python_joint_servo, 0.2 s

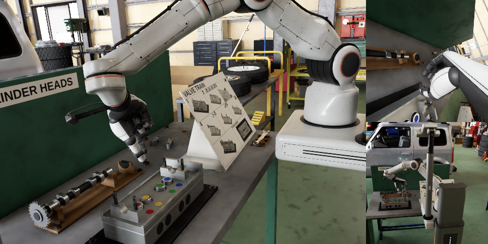R joints -50 48 71 -67 104 68, 528 369 126, -25 -24 -94, 68 -73 1, 35, tips 21 37 177, 33 94 178, 9 94 178, -14 57 94, -31 55 85. Torso joints 570. Base. Camera -13 1051 476, 47 -83 -29, -88 -48 -6
arm.servo_j([-0.878, 0.841, 1.246, -1.177, 1.824, 1.184])
arm.gripper.move(0.035)
arm.move_thumb(0.021, 0.037, 0.177)
arm.move_index(0.033, 0.094, 0.178)
arm.move_middle(0.009, 0.094, 0.178)
arm.move_ring(-0.014, 0.057, 0.094)
arm.move_little(-0.031, 0.055, 0.085)
torso.move(0.570)
base.move(0.000, 0.000, 0.000)

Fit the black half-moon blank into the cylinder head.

arm.servo_j([-0.832, 0.860, 1.213, -1.157, 1.837, 1.256])
arm.gripper.move(0.030)
arm.move_thumb(0.022, 0.040, 0.176)
arm.move_middle(0.009, 0.092, 0.177)
arm.move_ring(-0.014, 0.057, 0.093)
arm.move_little(-0.030, 0.056, 0.084)
